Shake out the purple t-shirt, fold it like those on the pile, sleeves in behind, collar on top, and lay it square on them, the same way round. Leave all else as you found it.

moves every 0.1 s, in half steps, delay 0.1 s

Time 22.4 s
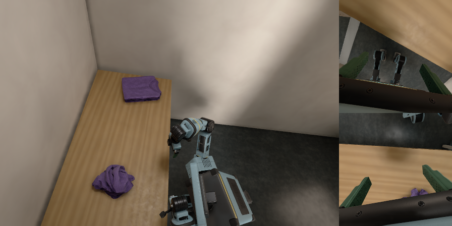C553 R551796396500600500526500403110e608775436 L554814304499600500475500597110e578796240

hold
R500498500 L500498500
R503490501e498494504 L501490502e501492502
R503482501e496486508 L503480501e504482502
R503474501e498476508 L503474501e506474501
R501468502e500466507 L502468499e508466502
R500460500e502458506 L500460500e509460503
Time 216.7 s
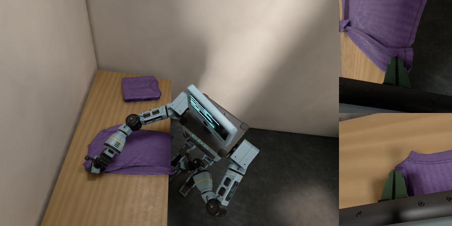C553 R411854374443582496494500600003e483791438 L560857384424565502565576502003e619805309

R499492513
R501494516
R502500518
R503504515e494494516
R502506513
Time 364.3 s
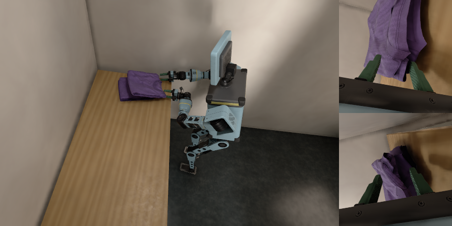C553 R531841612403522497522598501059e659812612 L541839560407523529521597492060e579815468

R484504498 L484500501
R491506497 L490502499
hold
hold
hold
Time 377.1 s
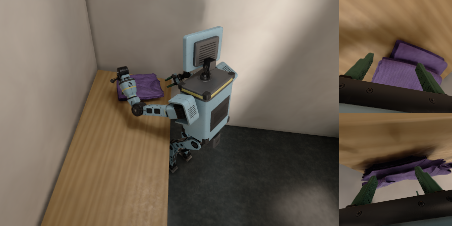C553 R546843593418554480523500403080e664824583 L447813535489599509463488592090e490795473

R496500479500494500500 B510506481
R493500478500494500500 B509505483
R494500480500492500500 B508505484
R496500483500494500500 B507505485
R498500482500494500500 B507504485
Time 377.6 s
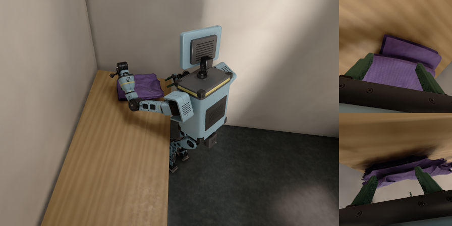C553 R546842593418554480523500403080e663825581 L445813548490599509470488595090e484795483

R496500483500494500500 B507503487
R497500488500496500500 B506503488
R496500491500496500500 B505503490
R498498489500496500500 B505503491
R498500489 B504503492
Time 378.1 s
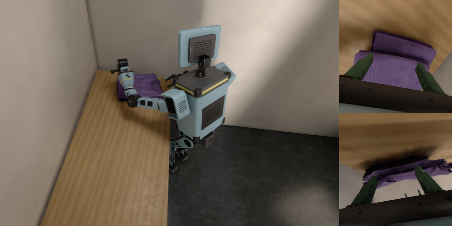C553 R546843593418555481523500403080e663825579 L445813558490599510475488596090e480795490

R497500492500498500500 B503502494
R498500494 B502501495
R501500497500498500500 B502501496
hold
hold
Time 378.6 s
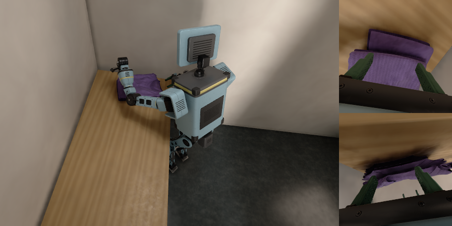C553 R547843593418554481523500403080e663825578 L444813562491599510477488597090e478795494

R499500498
hold
hold
hold
R497506499 L487502506497500499500e492484503
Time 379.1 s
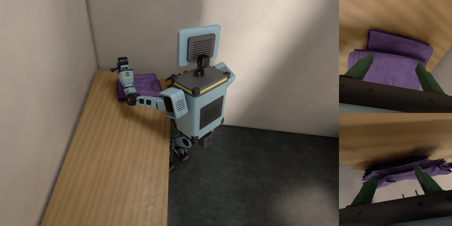C553 R546843593418555481523500403080e662825578 L444813562491599510477488597090e478795494

R493512497 L470506513494500499500e484466508
R489518498 L453508519493500500500e487454523
R486522497 L442510524492500498500
R488520496 L444508525493500500500
R491520497 L449508521493500500500
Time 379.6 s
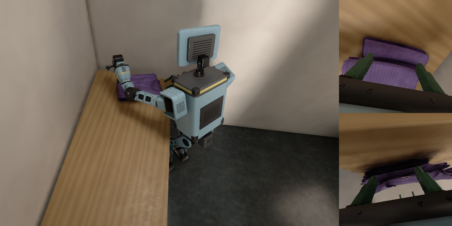C553 R544847592418555481523500403080e660826577 L433815567492600504477494597090e475785499

R492516496 L456508517493500500500
R493512497 L467504515496500501500
R494508499 L476504514497500502500
R497506499 L484502508
L492500503498500501500
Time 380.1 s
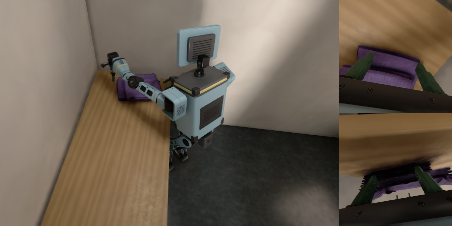C553 R542850592418554481523500403080e659827576 L424816571492600498477500597090e479768513

hold
hold
hold
R498498501 L500502500
L500510500e498510501
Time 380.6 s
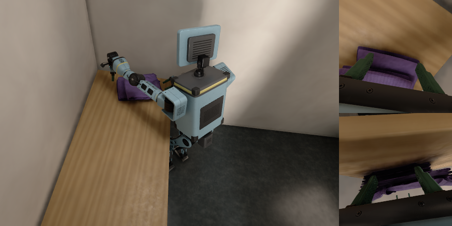C553 R542851591418555481523500403080e658828576 L423816571491600498477500597090e481763515

R500498500e501512504 L500520500e494528499
Re500520507 L500526500499500498500e488550493
R498498501501500502500e499528510 L499526498e485562491
R499496503e498532511 L500528500e486566493
Re497534514 L500532500e489566495
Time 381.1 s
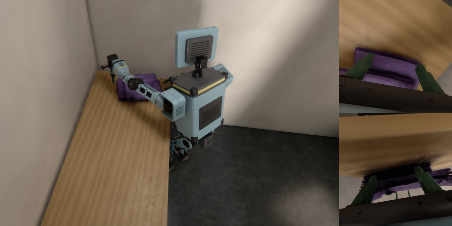C553 R542851592418554481523500403080e658832577 L423823570492600497477501597090e479773514

Re495538515 L500534500e491566497
Re494540516 L500536500e492566498
Re494540516 L500536500e493562500
R500498500e491538515 L498536501e496558501
Re491538515 L498534501e498556504
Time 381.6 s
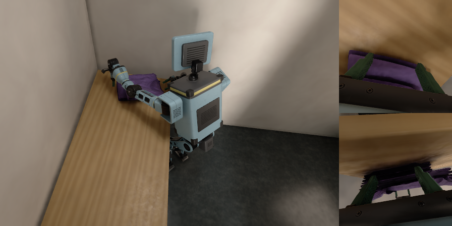C553 R542851592418554481523500403080e657842581 L423834570492600497477501597090e476792513

R500500500e491536515 L500532500e498552504
Re491532515 L500530500e499548503
R500500500e492526513 L498526501e499540503
Re492520510 L501522502e502534503
R500502500 L500518500501500502500e502528503
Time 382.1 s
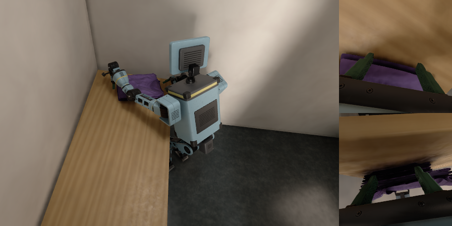C553 R542850592418554481523500403080e655851585 L423842571492600498477500597090e475806514

L500514500e504522502
Le503510505
L501502502
hold
hold
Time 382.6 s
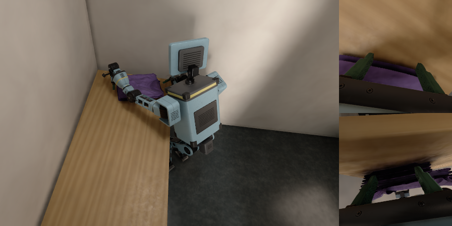C553 R542851592418554481523500403080e654854586 L423844571492600498477500597090e476810515

hold
R497502499 L500508500499500498500
R494500499 L500516500501500497500
R491500497 L500522500501500494500
R488502496499500498500 L500528500502500492500
R485502495 L501530502502500492500
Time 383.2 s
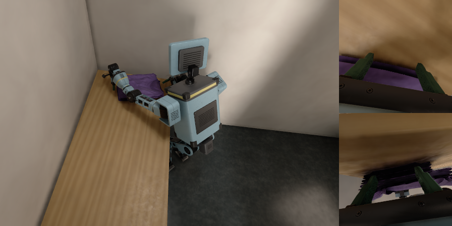C553 R541851591418554481523500403080e653854586 L423847571494600498477500597090e476810515

R486502497 L501532502503500493500
R486500497 L500530500503500493500
R486500497 L500530500502500492500
R488500496 L500524500
R493500497 L500516500501500497500
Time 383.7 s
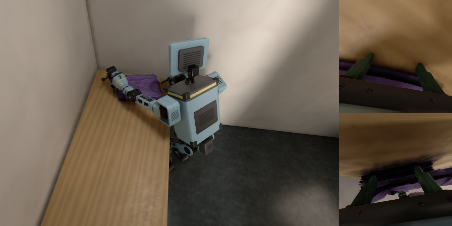C553 R537851590419555480523500403080e649855587 L423855571502600500477500597090e476808516

R496500498 L500508500501500497500
hold
hold
hold
L504502499
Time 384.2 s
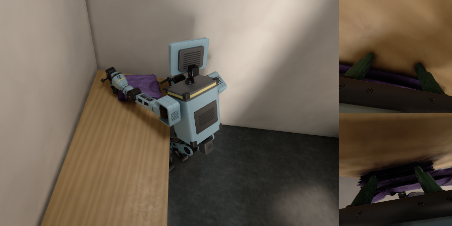C553 R536851590419555480523500403080e648855586 L423857571504600501477500597090e476807516

L510502501
L516500502
R497500499 L518500502
L521502503
L523500502
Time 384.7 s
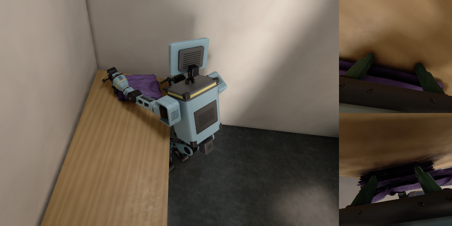C553 R536851590419555480523500403080e648855586 L426857571503600501477500597090e477812515

L523500502
R497498499 L523500502
L524500503
L524500503
L518500502
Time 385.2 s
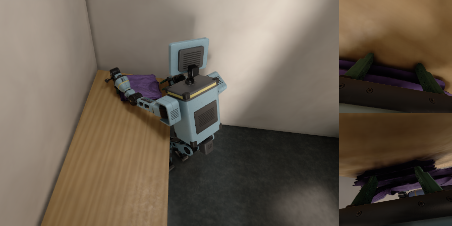C553 R535851590419555480523500403080e647855586 L432857572503600501477500597090e480819514

L513500501
hold
hold
hold
L504502499
L509502499
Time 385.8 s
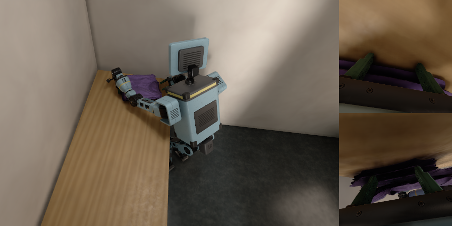C553 R535851590419555480523500403080e647855586 L435857572503600501477500597090e481821514

L516500499
L521500498
L521500498
L519500497
L518500498
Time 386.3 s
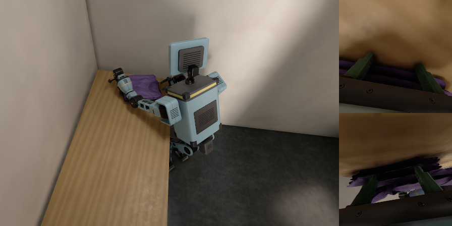C553 R535851590419555480523500403080e647855586 L439857572503600501477500597090e483825513

L513500498
hold
R497502499500500500500
hold
hold
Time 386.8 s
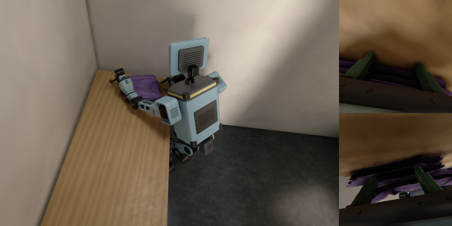C553 R535851590419555480524500403080e647855587 L441857571503600501477500597090e484827512

hold
R497500499
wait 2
R493500497
R489500498
R485500495
R485500495
R485500495
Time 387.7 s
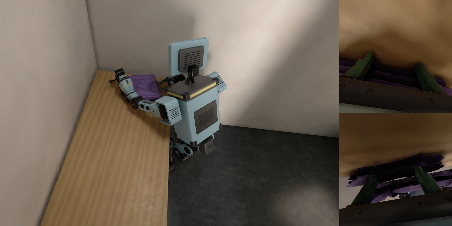C553 R534851590419555480524500403080e646855587 L441857571503600501477500597090e484827512

hold
R489500495
hold
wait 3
R495504496
R502508499 L505500504
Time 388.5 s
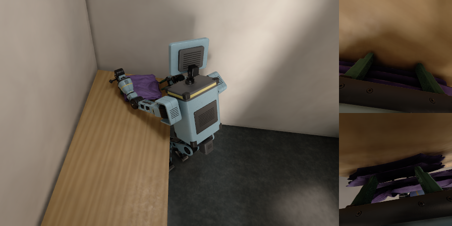C553 R533851590419555480524500403080e645855587 L441857571503600501478500598090e483827512

R512512500 L499500503
R523512502 L496498501
R528504503 L489496498
R531500504 L485494495
R529498505 L485492495
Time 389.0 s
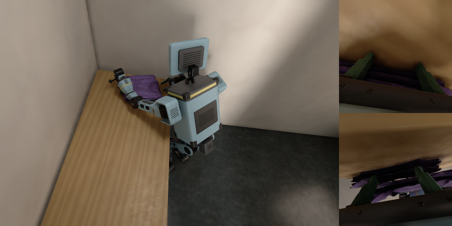C553 R538852590419555480524500403080e650855586 L439857571504600501477500597090e483826512

R530498502 L488488496
R530496502 L492482496
R527492501 L494478494
R523494502e518498498 L495480496e487490494
R516494502e512500497 L497486499e483490489
